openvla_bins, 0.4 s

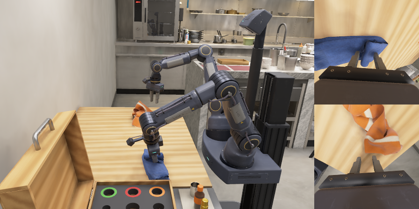R -19 -25 1682, -6 93 35, -75 -27 60, 34. L -15 225 1161, 7 69 72, -22 -70 68, 44. Base. Camera 1485, 3 -94 -33

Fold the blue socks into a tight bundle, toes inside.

128 128 128 128 128 128 79 136 107 91 82 126 128 101 128 128 128
